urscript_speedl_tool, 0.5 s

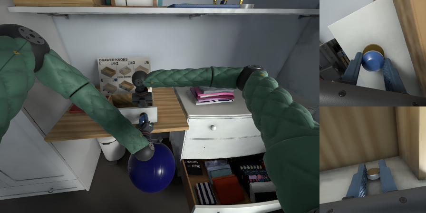R -98 467 600, 0 100 0, 99 0 13, 22. L -92 467 538, -12 -1 99, -61 79 -7, 37. Base. Camera 534, 0 58 81, 100 0 0

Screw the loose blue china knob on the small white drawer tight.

speedl(in_tool([0.000, 0.001, 0.000, 0.00, 0.00, 0.00]), a=5) # right
rq_move(255) # right
speedl(in_tool([0.001, -0.001, -0.002, 0.00, -0.01, 0.01]), a=5) # left
rq_move(135) # left
set_base([0.000, 0.000, 0.000])
